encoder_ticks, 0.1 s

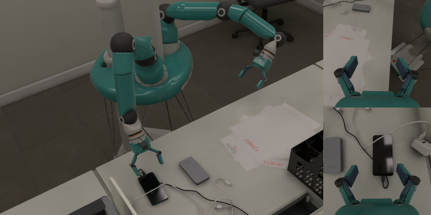R joints 86 24 123 124 26 21, 183 -646 65, 41 -41 -81, -75 -66 -5, 96. L joints -18 77 42 28 85 67, 524 -135 158, -47 -60 -65, -79 62 1, 96. Torso joints 541. Camera 581 -1623 1276, -24 72 -65, 97 25 -8
3023,2325,3450,3463,2345,2287,96,1848,2927,2521,2364,3014,2807,96,541

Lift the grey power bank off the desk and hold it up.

2981,2299,3433,3284,2257,2487,96,1848,2926,2523,2364,3013,2807,96,541
